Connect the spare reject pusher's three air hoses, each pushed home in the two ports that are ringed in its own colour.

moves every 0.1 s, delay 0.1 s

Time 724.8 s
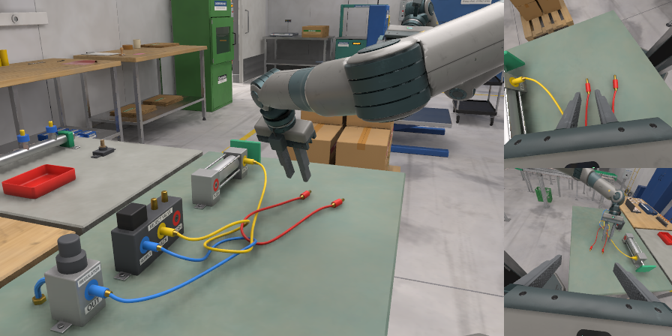C520 R599545561458560432414497550128e682563635 L529601505528586542583500444035e548526402

L508523509
L510530512
L511532513
L510530513
L509524511
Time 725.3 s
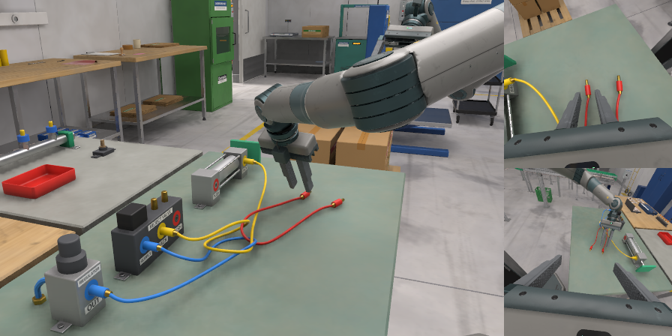C520 R599545561458560432414497550128e682562635 L531610508529586541582500443035e548530405

L507518509
L505511505
L503505503
hold
L501500500500500500466
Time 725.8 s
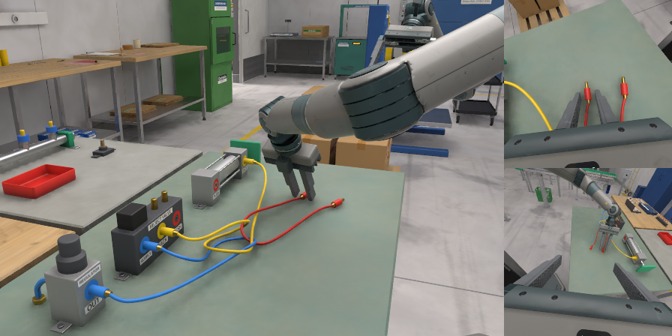C520 R599545561458560432414497550128e682562635 L533616511528586542583500444035e548534408

hold
hold
hold
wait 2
L499491496
L496482492500499500500
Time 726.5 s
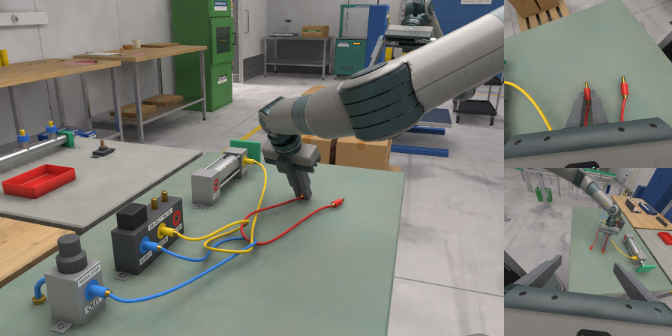C520 R599545561458560432414497550128e682563635 L533616511529586541582500443014e548534408

L490470485500494500500
L486463479500488500500
L482462474500481500500
L479465470500477500500
L476471469500474500500
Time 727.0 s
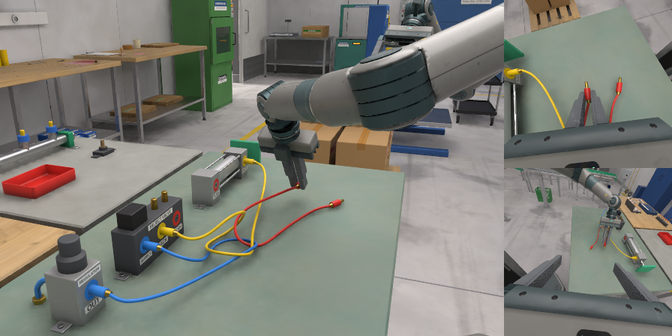C520 R599545561458560432414497550128e682563635 L528605504523587545589500455014e549529401

L475477468500473500500
L475483467500473500500
L475488466500473500500
L476493467500473500500e515484474
L476496467500473501500
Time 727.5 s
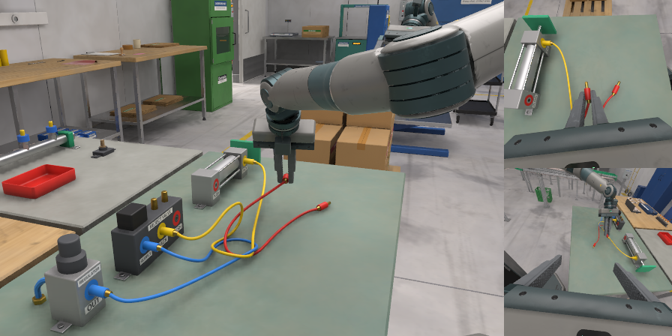C520 R599545561458560432414497550128e682563635 L518597491504586550600500492014e556520385

L476498467500472501500
L476499467500472501500
L477500467500472500500
L477500467500473500500
L477499467500473501500
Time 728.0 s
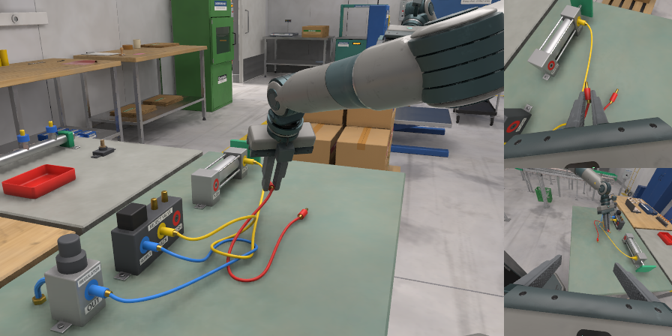C520 R599545561458560432414497550128e682562635 L508598478486587548596500528014e562515377

L477499467500473501500
L477499466500473501500
L476499466500472501500
L476500465500472500500
L475501465500472500500
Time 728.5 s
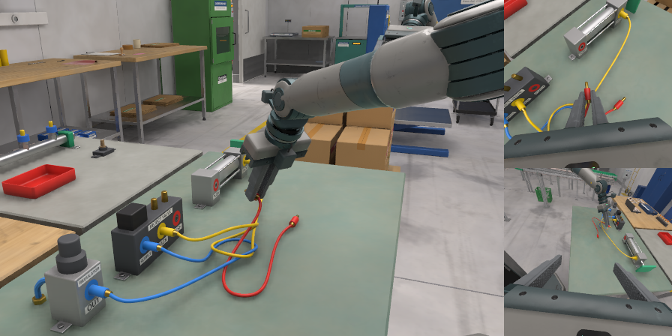C520 R599545561458560432414497550128e682562635 L499598465469586540580500560014e566513372

L472502466500473500500
L468503468499473501500
L464507472499473501500
L461510477499473501500
L460512485500475501500e483513520
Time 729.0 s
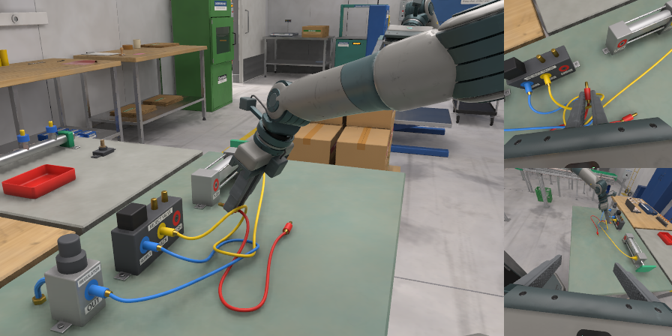C520 R599545561458560432414497550128e682562635 L488600454458586528556500583014e567513372

L462512492500478501500e481516524
L468511498500484501500
L476509502
L485505502499495500500
hold
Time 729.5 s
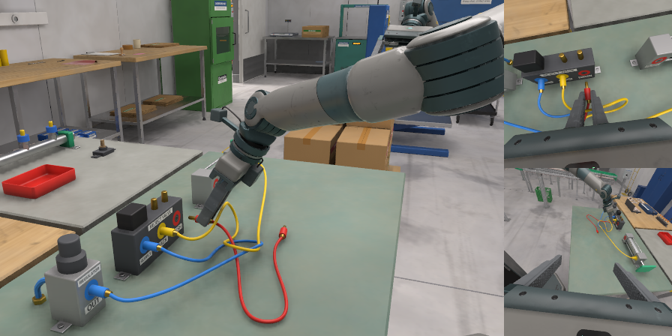C520 R599545561458560432414497550128e682562635 L474605452452586517535500594014e560519380

hold
L501499501
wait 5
L502498501
hold
hold
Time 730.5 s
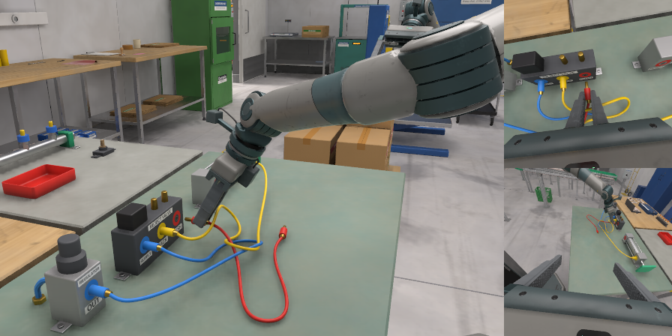C520 R599545561458560432414497550128e682562635 L473605452453586516534501594014e560520381

hold
L499499501
L495500501
L491500503
L487499505
L485498506
L484498506
